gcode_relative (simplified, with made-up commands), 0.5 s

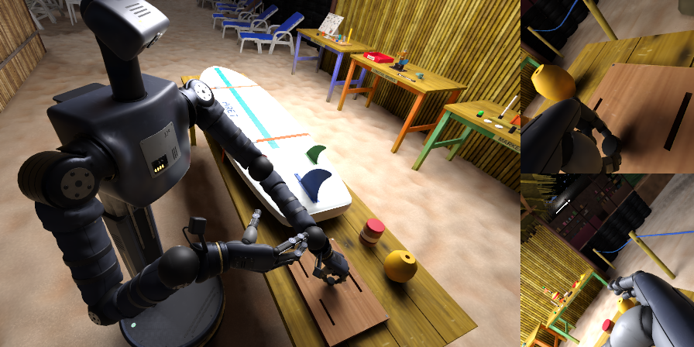R 488 -69 453, 15 98 -10, 99 -15 -1, 96, tips 15 -12 123, 21 106 124, 4 106 125, -13 107 122, -28 104 102. L 677 112 54, 0 0 -100, -97 -23 0, 12, tips 15 -28 124, 15 -66 125, 7 -44 68, -9 -40 60, -21 -40 54. Base. Camera 555 -428 895, -25 73 -64, 91 40 9

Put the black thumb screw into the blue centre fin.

T2 G91 G1 X0.0 Y0.1 Z31.7 A0.0 B0.0 C0.0 S0.0
T2 M100 (middle) 0.1 -0.1 -3.8
T2 M100 (ring) -0.4 -1.4 -2.6
T2 M100 (little) -0.6 -0.4 -2.2
